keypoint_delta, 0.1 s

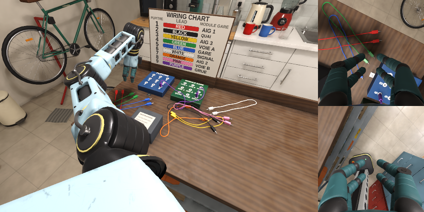R 430 336 -205, 0 100 0, 18 0 -98, 25, tips 19 -20 131, 19 20 131, -19 20 131, -19 -20 131. L -154 411 648, -22 98 2, 4 -1 100, 24, tips 18 20 131, 19 -20 131, -19 -20 131, -19 20 131. Base. Head 66 44. Camera 531, 0 69 72, 100 0 0

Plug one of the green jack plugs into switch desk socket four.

R500500500501500495499500504t500500500i500501500m500500500r500500500 L470516501508504489546504486m500500500r500500500 B500500500 E499500
